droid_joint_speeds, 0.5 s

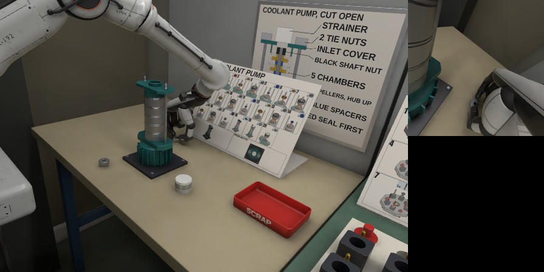R joints 13 50 74 14 84 -144, 684 -12 11, 0 0 -100, 1 100 0, 10, tips 24 43 155, 25 86 157, 9 62 95, -14 58 85, -30 58 76. Torso joints 437. Base. Camera 46 -711 457, 68 61 -41, 69 -72 7

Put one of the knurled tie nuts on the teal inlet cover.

[0.00, -0.10, -0.02, -0.07, 0.12, 0.03, 1.00, 0.000, 0.000, 0.000, 0.000, 0.000, 0.000, 0.000, 0.002, -0.008, -0.002, 0.004, -0.006, -0.001, 0.003, -0.006, 0.000, 0.000, 0.000, 0.000]
